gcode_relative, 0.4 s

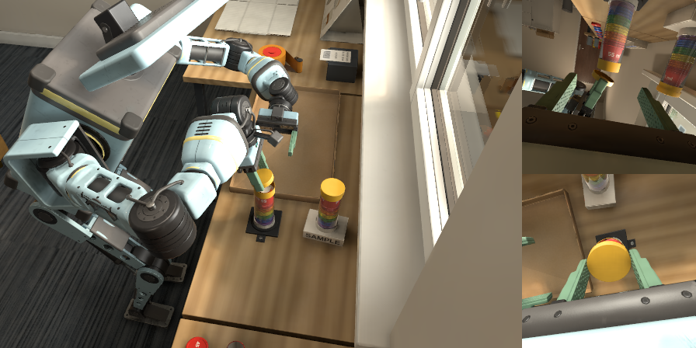R 484 -106 187, 31 1 -95, 0 -100 0, 58. L 491 25 162, 0 -98 -18, 100 0 0, 90. Base. Camera 614 -846 1002, -12 67 -73, 98 17 0

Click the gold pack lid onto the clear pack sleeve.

T1 G91 G1 X2.1 Y-0.5 Z-11.0 A0.0 B0.0 C0.0 S48.3
